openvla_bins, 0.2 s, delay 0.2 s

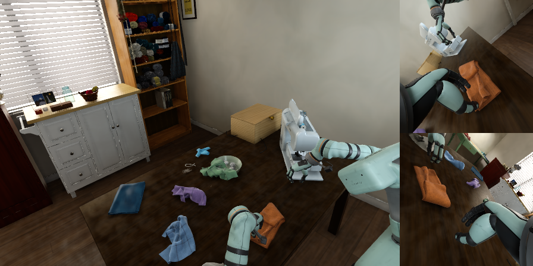R 450 222 1022, 9 88 48, -97 -3 23, 25, tips 13 21 104, 18 59 105, 4 58 105. L 226 389 874, 13 84 53, -56 50 -66, 33, tips 13 -17 104, 18 -62 105, 3 -62 105. Base. Camera 845, -8 -88 -47

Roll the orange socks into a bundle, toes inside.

128 128 128 128 128 128 79 128 128 128 128 128 128 128 128 128 128 128 128 128 128 128 103 128 128 128 128 128 128 128 128 128 128 128 128
